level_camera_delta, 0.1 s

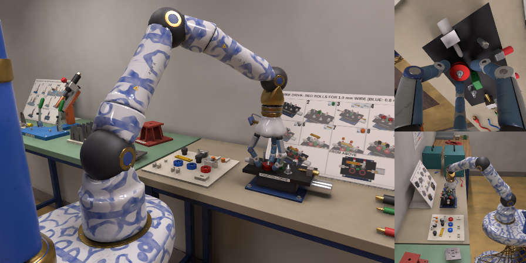R 214 316 787, -1 100 0, 100 1 -4, 41, tips 0 -29 146, 25 14 146, -25 14 147. Base. Camera 389, 0 26 97, 100 2 0

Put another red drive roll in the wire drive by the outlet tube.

R498482502502499498502t500499500i501501500m500501500
